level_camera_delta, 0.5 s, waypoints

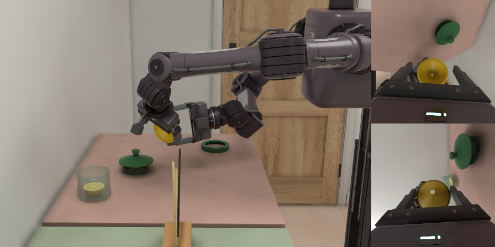R -52 397 1303, -96 13 -25, 15 98 -9, 88. L -70 394 1264, 4 70 71, -78 -42 47, 106. Base. Camera 1406, 0 28 96, 100 0 0

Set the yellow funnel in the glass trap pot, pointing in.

R500500500500500500496 L509501514500500500500
